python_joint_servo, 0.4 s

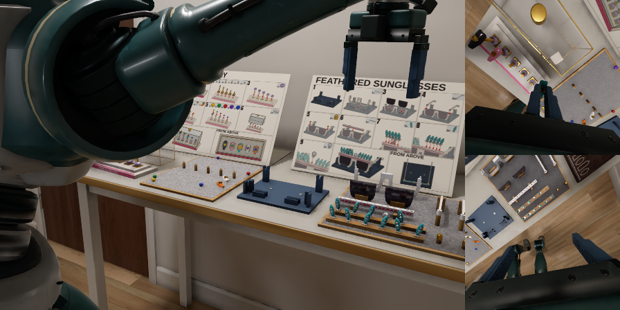R joints 125 44 -110 86 -66 97 -141, 489 -257 297, 0 0 -100, 0 -100 0, 110. L joints 94 85 -94 117 -89 90 -92, 362 391 125, 0 -1 -100, 83 -56 1, 9. Torso joints 334. Base. Camera -120 -647 376, 58 76 -28, 79 -61 1
right.servo_j([2.185, 0.765, -1.923, 1.498, -1.147, 1.693, -2.460])
right.gripper.move(0.110)
left.servo_j([1.644, 1.480, -1.636, 2.045, -1.556, 1.569, -1.599])
left.gripper.move(0.009)
torso.move(0.334)
base.move(0.000, 0.000, 0.000)

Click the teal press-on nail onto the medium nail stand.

right.servo_j([2.188, 0.762, -1.922, 1.493, -1.145, 1.698, -2.462])
left.servo_j([1.612, 1.682, -1.619, 2.100, -1.576, 1.566, -2.256])
left.gripper.move(0.000)
torso.move(0.332)
